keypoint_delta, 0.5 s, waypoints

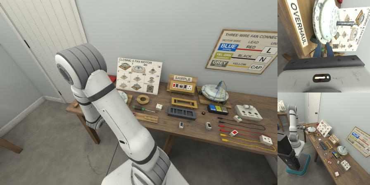R -177 617 501, 24 52 82, 8 -85 52, 17. Base. Head -35 43. Camera 706, 0 68 74, 100 0 0

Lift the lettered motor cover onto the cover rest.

R456584491494420549489411523 B500500500 E501500
